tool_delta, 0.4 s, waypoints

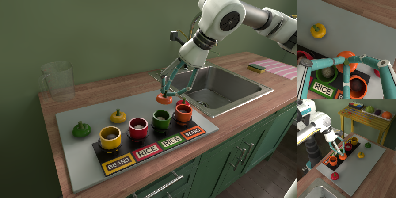R 82 304 546, -35 90 25, 88 22 43, 8, tips 0 -10 199, 9 5 199, -10 5 199. Camera 444, 3 53 85, 100 -6 0

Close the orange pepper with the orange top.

R462554473493497509492t500506498i492495496m508496497
